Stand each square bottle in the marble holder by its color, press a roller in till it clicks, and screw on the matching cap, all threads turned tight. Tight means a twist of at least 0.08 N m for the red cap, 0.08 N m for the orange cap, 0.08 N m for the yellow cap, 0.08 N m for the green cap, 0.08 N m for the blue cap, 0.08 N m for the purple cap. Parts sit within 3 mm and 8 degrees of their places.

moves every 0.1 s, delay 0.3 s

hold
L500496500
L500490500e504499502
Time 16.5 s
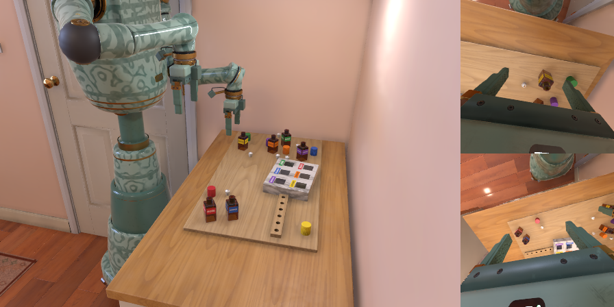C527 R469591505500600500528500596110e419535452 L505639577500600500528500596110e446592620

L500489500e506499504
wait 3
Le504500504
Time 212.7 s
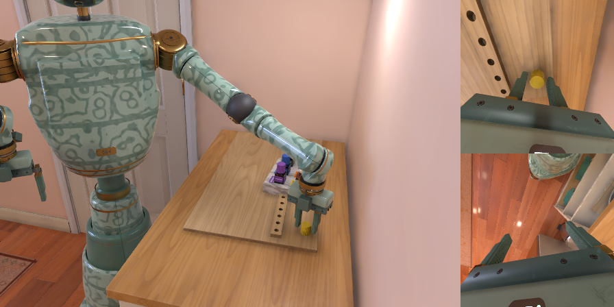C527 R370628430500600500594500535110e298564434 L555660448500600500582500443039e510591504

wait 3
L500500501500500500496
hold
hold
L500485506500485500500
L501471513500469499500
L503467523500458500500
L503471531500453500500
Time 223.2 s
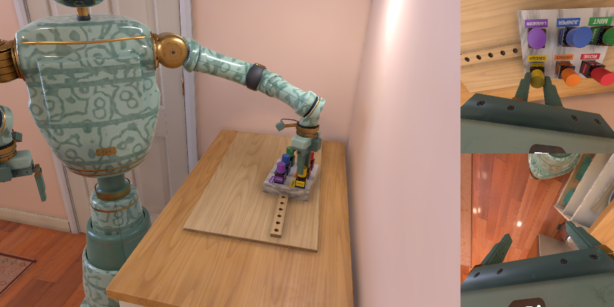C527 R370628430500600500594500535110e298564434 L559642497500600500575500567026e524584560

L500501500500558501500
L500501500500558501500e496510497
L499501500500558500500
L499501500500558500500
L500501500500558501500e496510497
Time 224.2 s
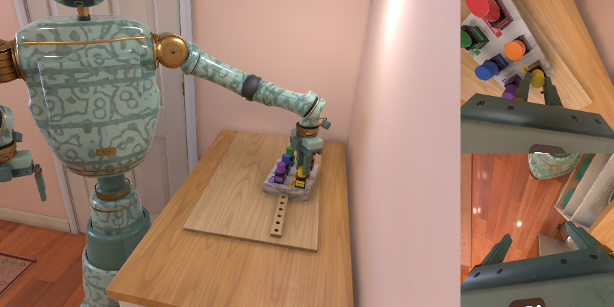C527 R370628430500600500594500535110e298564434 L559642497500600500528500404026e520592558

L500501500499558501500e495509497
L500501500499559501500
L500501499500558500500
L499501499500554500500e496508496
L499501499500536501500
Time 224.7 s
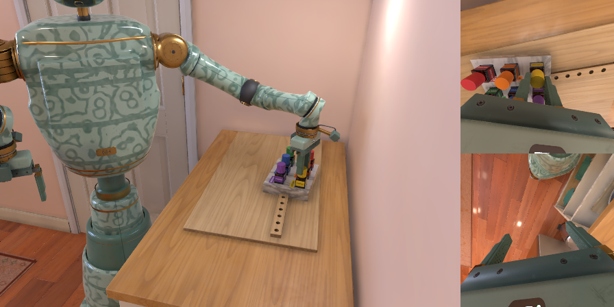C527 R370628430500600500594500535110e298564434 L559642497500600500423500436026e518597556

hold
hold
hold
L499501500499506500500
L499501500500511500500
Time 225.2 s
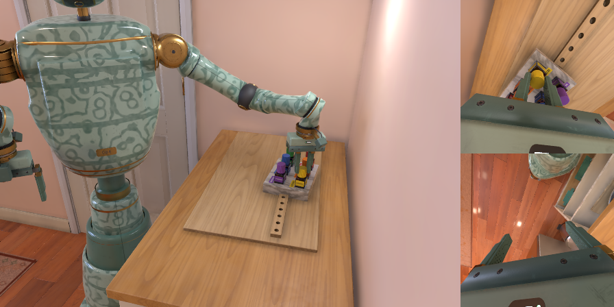C527 R370628430500600500594500535110e298564434 L559642497500600500400500493026e517599555

L499500500500508500500
hold
hold
L500500500500501500510
hold
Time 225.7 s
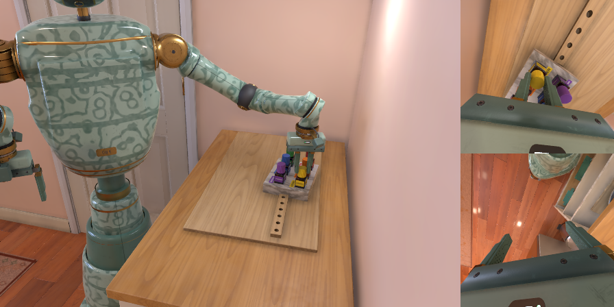C527 R370628430500600500594500535110e298564434 L559642497500600500400500503026e517599555

hold
hold
L500498500
L500489500
L499478501500499500506
L493468504500496500500
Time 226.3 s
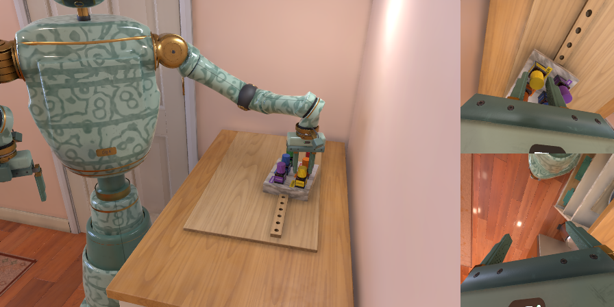C527 R370628430500600500594500535110e298564434 L559642497500600500400500504036e517599555

L484464508500492500528
L468468514500484501500e504474531
L453474520500477501504e497480538
L446478524500472501500
L445480524500471501500
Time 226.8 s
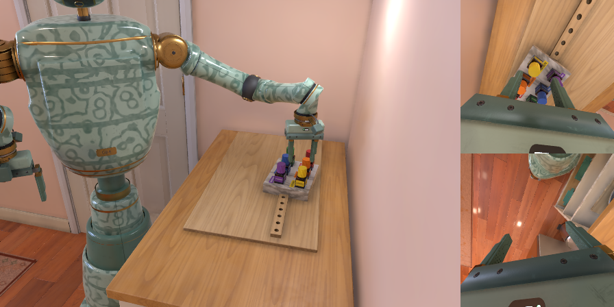C527 R371628430500600500594500535110e298564434 L556630499501600500400501498066e521590560

L447481523500472501500
L450482522501476501500
L461486518501483501500
L474491512501490501500
L487495506
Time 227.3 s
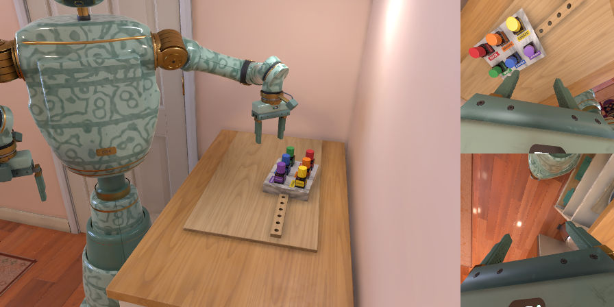C527 R370628430500600500594500535110e298564434 L530619509501600499411500454070e517582579

L495498502
hold
hold
hold
hold
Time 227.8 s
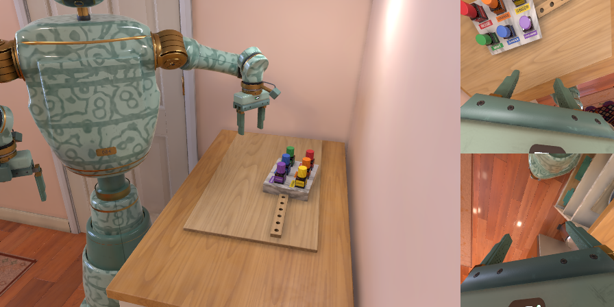C527 R370628430500600500594500535110e298564434 L518614515501600500421500439070e514579585

hold
hold
hold
hold
hold
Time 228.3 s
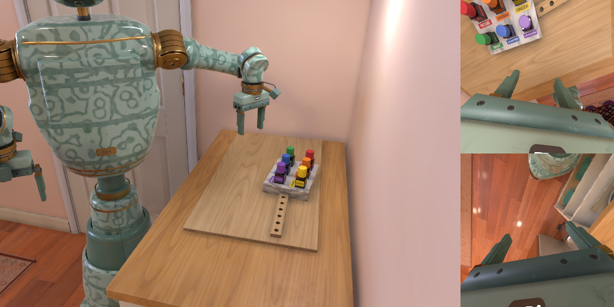C527 R370628430500600500594500535110e298564434 L518614515500600500420500439070e515579584

hold
hold
hold
hold
hold
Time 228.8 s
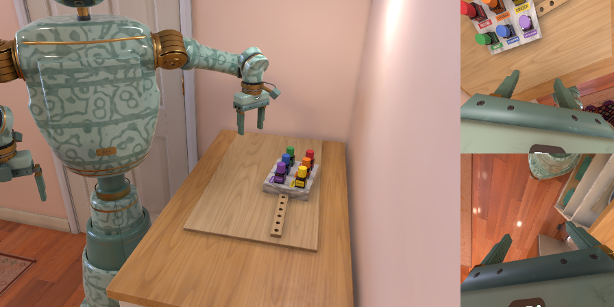C527 R370628430500600500594500535110e298564434 L518614515500600500421500439070e515579584

done
